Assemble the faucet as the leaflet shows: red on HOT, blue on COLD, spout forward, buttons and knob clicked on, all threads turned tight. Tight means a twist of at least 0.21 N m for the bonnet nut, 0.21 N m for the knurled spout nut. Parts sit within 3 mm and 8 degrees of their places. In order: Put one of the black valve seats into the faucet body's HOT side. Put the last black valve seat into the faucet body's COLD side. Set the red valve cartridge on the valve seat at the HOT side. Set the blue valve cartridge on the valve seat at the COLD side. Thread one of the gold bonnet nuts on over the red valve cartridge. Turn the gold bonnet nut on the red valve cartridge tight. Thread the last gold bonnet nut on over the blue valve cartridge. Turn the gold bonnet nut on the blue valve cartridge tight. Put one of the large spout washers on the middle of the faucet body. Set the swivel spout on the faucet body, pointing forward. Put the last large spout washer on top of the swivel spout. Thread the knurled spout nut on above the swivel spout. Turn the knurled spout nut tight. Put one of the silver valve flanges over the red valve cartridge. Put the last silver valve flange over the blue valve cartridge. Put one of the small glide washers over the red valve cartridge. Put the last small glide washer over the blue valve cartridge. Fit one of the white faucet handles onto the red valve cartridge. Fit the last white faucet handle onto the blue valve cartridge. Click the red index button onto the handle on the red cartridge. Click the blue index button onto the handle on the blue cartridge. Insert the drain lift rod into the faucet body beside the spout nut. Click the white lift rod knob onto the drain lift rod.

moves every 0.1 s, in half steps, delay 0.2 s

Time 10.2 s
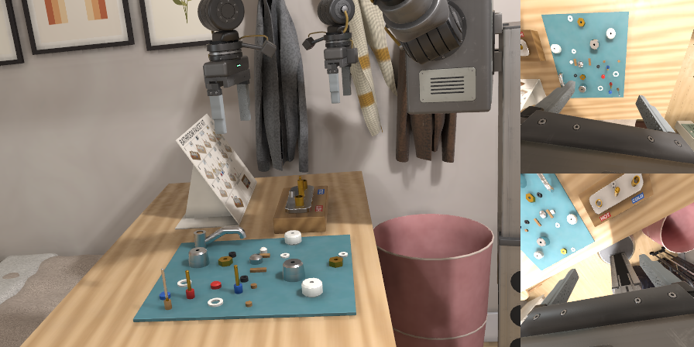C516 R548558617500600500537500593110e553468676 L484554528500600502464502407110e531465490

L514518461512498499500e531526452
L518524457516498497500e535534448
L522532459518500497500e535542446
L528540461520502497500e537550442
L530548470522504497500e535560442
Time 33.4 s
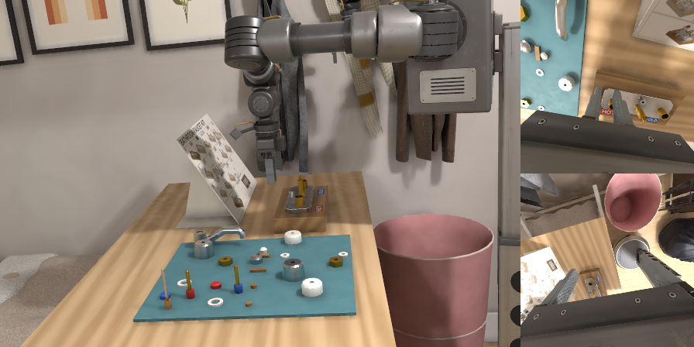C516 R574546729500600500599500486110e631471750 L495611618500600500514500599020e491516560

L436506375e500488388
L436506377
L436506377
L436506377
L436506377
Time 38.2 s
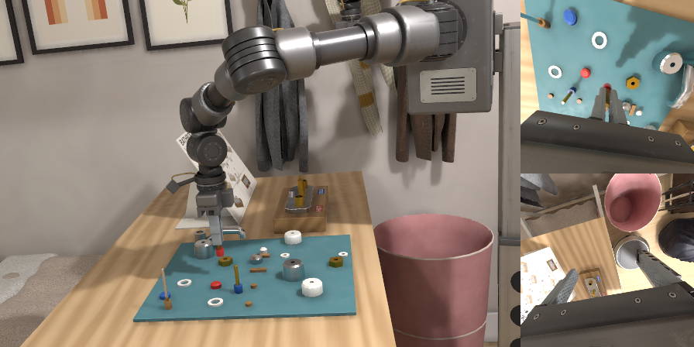C516 R574546729501600500599499486110e631471750 L469622560499600500514500599007e496521515

L578480616
L578480616e479496591
L580480618e483492603
L578480616
L578480616
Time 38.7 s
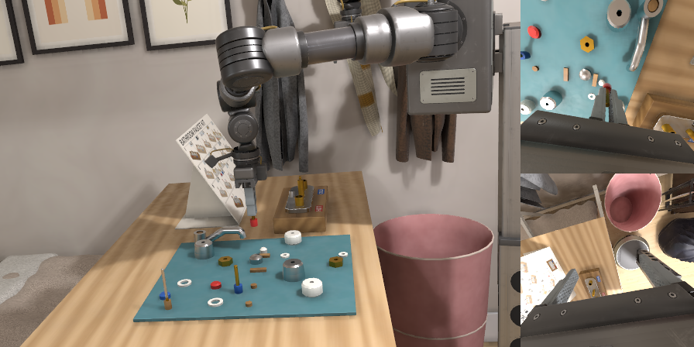C516 R573546728500600500599500486110e631471750 L489617589500600500514500599007e491520536

L578480616
L576482612e508496621
L573486606e520474623
L561492593e522476609
L550500577e521490587
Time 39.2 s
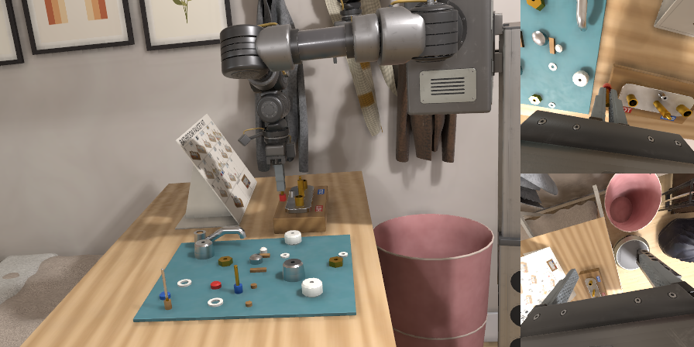C516 R573546729501600500599499486110e631471750 L507613618500600500514500599007e492518565

L533512550
L521518527
L507516510
hold
hold
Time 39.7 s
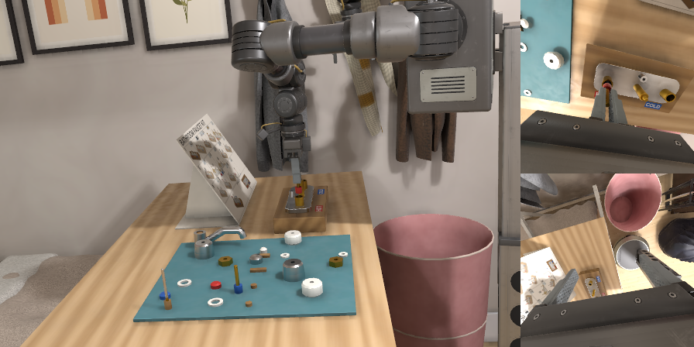C516 R574546729500600500599500486110e631471750 L516615630500600500514500599007e496518579

hold
hold
hold
hold
hold
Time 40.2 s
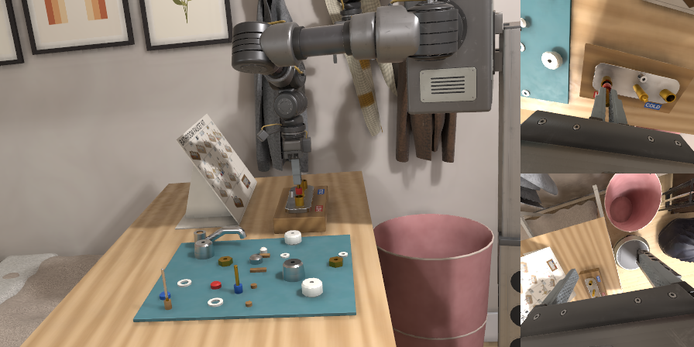C516 R574546729500600500599500486110e631471750 L515615630500600500514500599007e496519579

L500502498
L500506500
L502510500
L502512500
L500512500
L500512500
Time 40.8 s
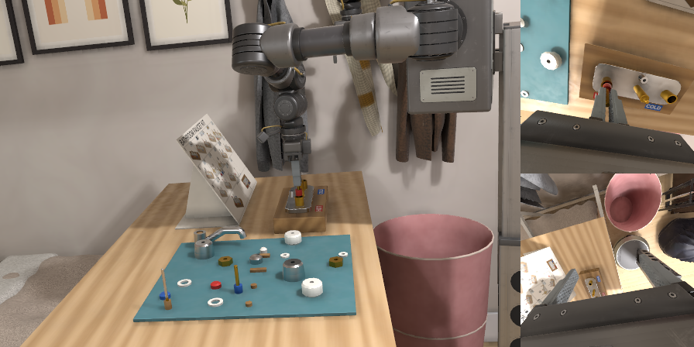C516 R574546729500600500599500486110e631471750 L515617630500600500514500599007e496520579

L500512500
L502512500
L500512500
L500512500
L500510500
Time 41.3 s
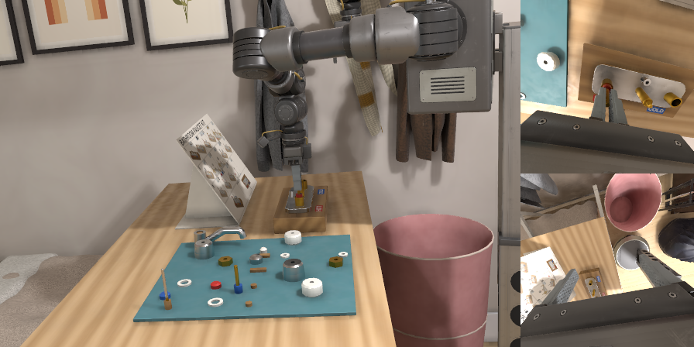C516 R573546729500600500599500486110e631471750 L515620630500600500514500599007e496523579

hold
hold
hold
L502502500500500500510
hold
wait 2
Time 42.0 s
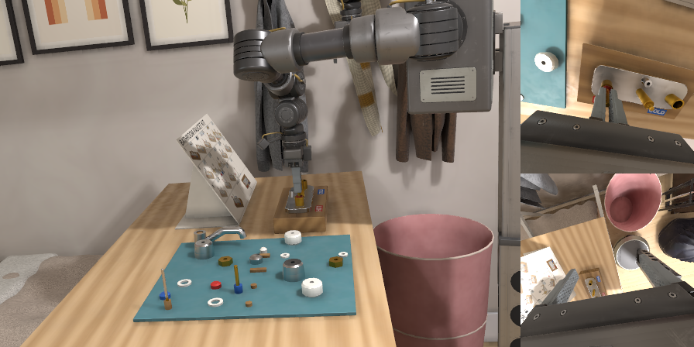C516 R574546729500600500599500486110e631471750 L515621630500600500514500599007e496523580

hold
L500500498
hold
hold
hold
L500474500
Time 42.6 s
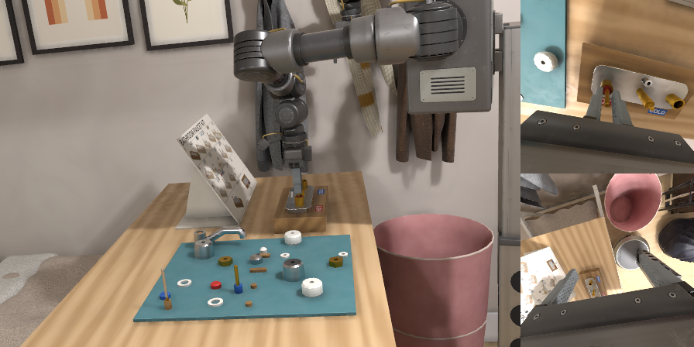C516 R574546729500600500599500486110e631471750 L515621630500600500514500599017e496524580

L500450498
L496438494
L493444480
L477460447
L463480412500500500503
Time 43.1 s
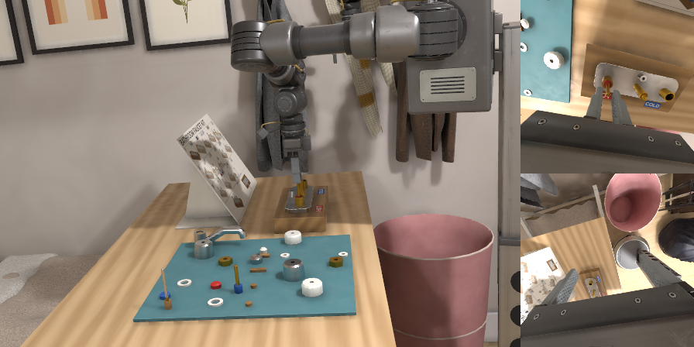C516 R574546729500600500599500486110e631471750 L515612629500600500514500599017e496518578

L452500383e476492383
L447512371e481494369
L447516369
L447516371
L449516371
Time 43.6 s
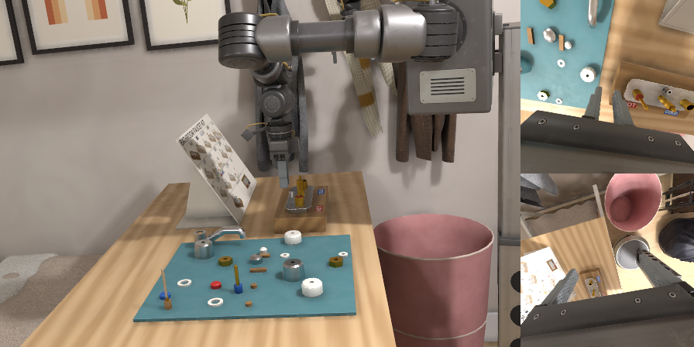C516 R573546729500600500599500486110e631471750 L505610604500600500514500599020e491514555

L449518369
L449518371e526504379
L447518369e534502386
L447516371e538502392
L449518371e543506398
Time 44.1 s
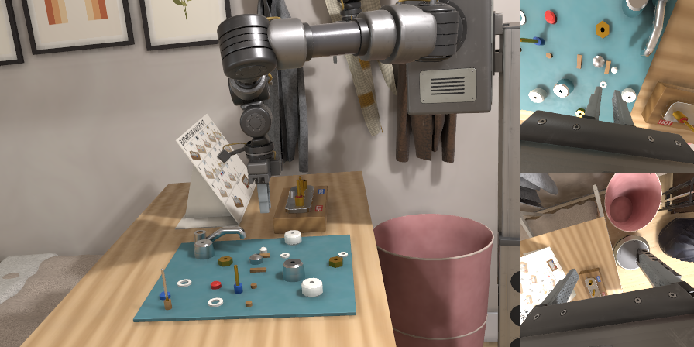C516 R573546729500600500599500486110e631471750 L490615569500600500514500599020e495515516

L448516377
L454524383
L457520402
L466528418
L479528449
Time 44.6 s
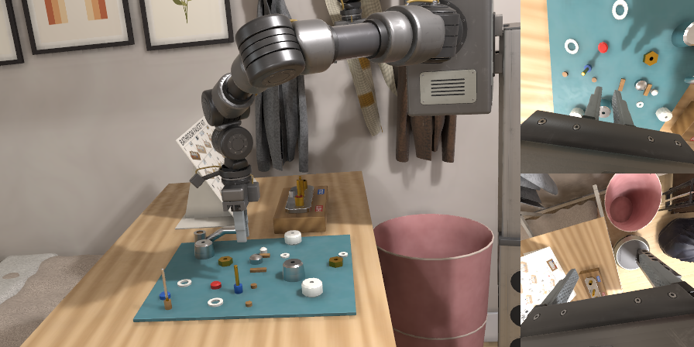C516 R574546729500600500599500486110e631471749 L479619541500600501514499599020e504517498

L489526471e507520490
L495516490e502520496
L498506496
hold
hold
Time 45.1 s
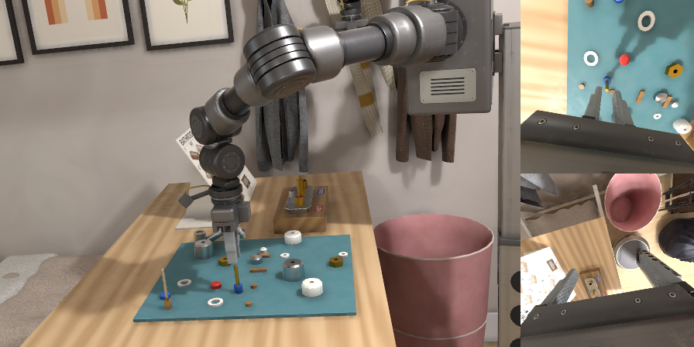C516 R573546729500600500599500486110e631471750 L475625531500600500514500599020e508521492

hold
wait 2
L502514500
L502528500
L502536500
L502536500
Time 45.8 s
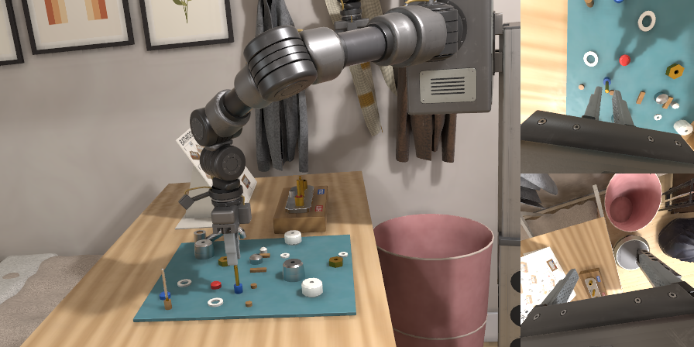C516 R574546729500600500599500486110e631471750 L475626531500600500514500599020e508522492

L502532500
L500528500
L500520500
L500514500
L502508500
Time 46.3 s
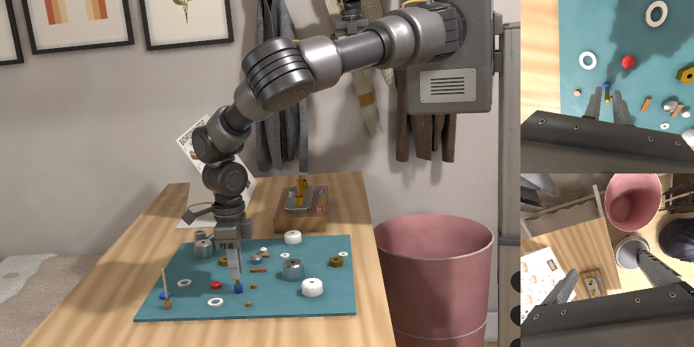C516 R573546729500600500599500486110e631471750 L475635531500600500514500599020e507527494

hold
hold
hold
L500498500500500500486
hold
hold
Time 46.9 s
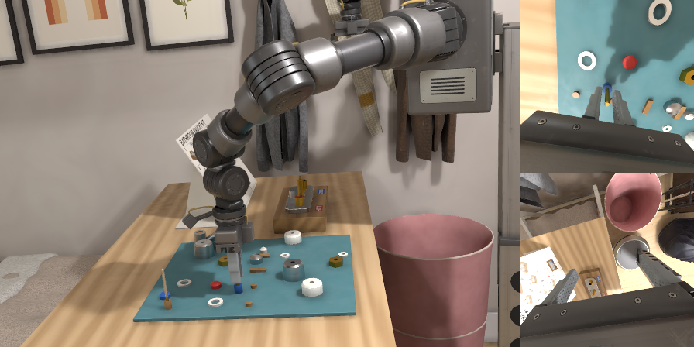C516 R574546729500600500599500486110e631471750 L475636531500600500514500599020e506528495

hold
hold
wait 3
L500476502
L501450510
L504436544
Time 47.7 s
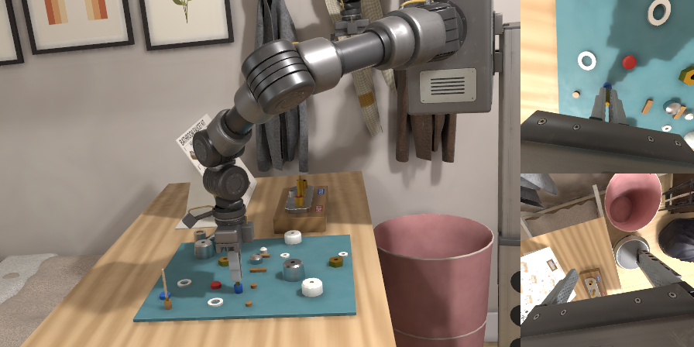C516 R574546729500600500599500486110e631471750 L475636531500600500514500599007e507527494

L510440581e474470537
L514454615e456474570
L517468633
L517480641
L519486641
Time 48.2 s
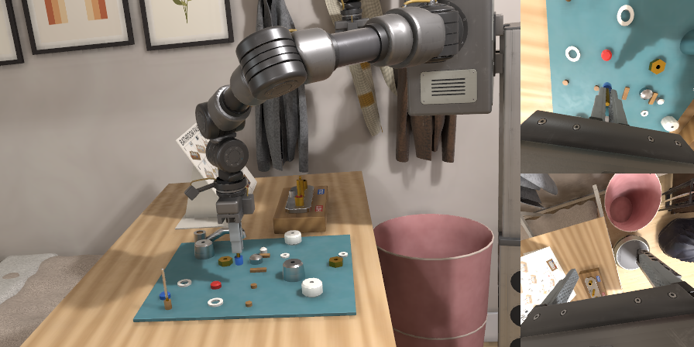C516 R574546728500600500599500486110e631471750 L478622548499600500514500599007e500521505

L519488641
L519486641
L519486639e473498631
L519486639e483494631
L519486643
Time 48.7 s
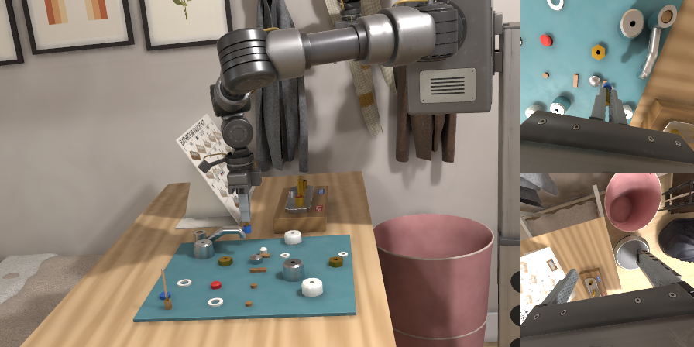C516 R573546728500600500599500486110e631471750 L481619580500600500514500599007e492522528

L519486641
L527486640
L533488634
L547486633e529490630
L559486627500500500500e539478628
